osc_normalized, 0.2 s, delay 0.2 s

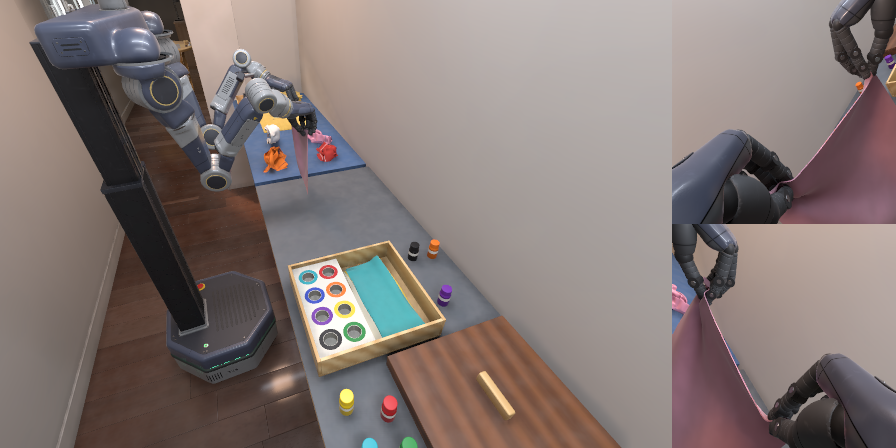R 471 -128 340, 28 17 -94, 80 49 33, 0, tips 15 41 125, 22 49 125, 9 52 127, -12 47 121, -27 49 110. L 483 89 340, 26 -20 -95, -74 59 -33, 0, tips 14 -50 121, 22 -57 127, 4 -55 125, -13 -48 122, -27 -50 109. Base. Camera 188 -1102 750, 29 72 -63, 92 -38 -1

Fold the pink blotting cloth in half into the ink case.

[0.000, 0.000, 0.000, 0.000, 0.000, 0.000, 1.00, 0.000, 0.000, 0.000, 0.000, 0.000, 0.000, 0.000, 0.000, 0.000, 0.000, 0.000, 0.000, 0.000, 0.000, 0.000, 0.000, 0.000, 0.000, 0.000, 0.000, 0.000, 1.00, 0.000, 0.000, 0.000, 0.000, 0.000, 0.000, 0.000, 0.000, 0.000, 0.000, 0.000, 0.000, 0.000, 0.000, 0.000, 0.000, 0.000, 0.000]
